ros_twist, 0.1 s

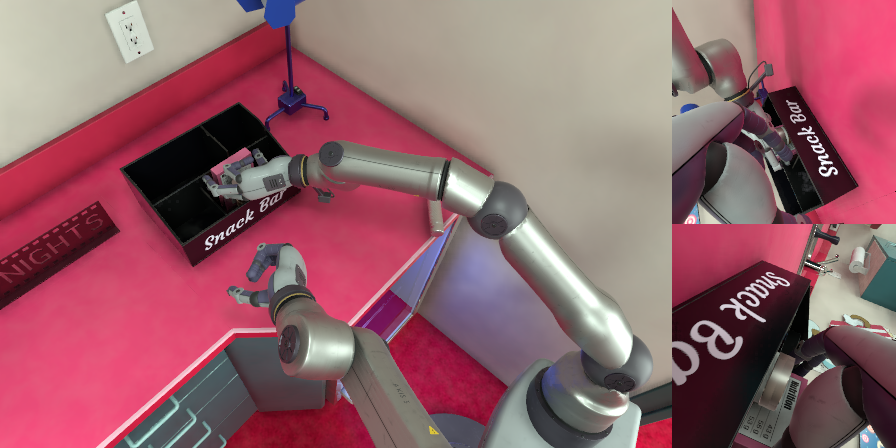R 837 -175 113, 92 -26 -30, 28 96 1, 106, tips 16 -10 136, 28 112 138, 6 113 138, -11 30 88. L 642 30 171, 85 13 -51, -6 99 14, 32, tips 16 -14 137, 26 -88 138, 5 -37 98, -11 -31 88. Camera 364 262 851, 25 -49 -84, -87 -50 3

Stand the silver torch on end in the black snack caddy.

right_twist: {linear: {x: -0.031, y: 0.006, z: 0.020}, angular: {x: 0.00, y: 0.00, z: 0.00}}
right_gripper: {position: 0.106}
right_thumb: {thumb_x: 0.000, thumb_y: 0.000, thumb_z: 0.000}
right_index: {index_x: 0.000, index_y: 0.000, index_z: 0.000}
right_middle: {middle_x: 0.000, middle_y: 0.000, middle_z: 0.000}
right_ring: {ring_x: 0.000, ring_y: 0.000, ring_z: 0.000}
left_twist: {linear: {x: 0.000, y: 0.000, z: 0.000}, angular: {x: 0.00, y: 0.00, z: 0.00}}
left_gripper: {position: 0.032}
left_thumb: {thumb_x: 0.000, thumb_y: 0.000, thumb_z: 0.000}
left_index: {index_x: 0.000, index_y: 0.000, index_z: 0.000}
left_middle: {middle_x: 0.000, middle_y: 0.000, middle_z: 0.000}
left_ring: {ring_x: 0.000, ring_y: 0.000, ring_z: 0.000}
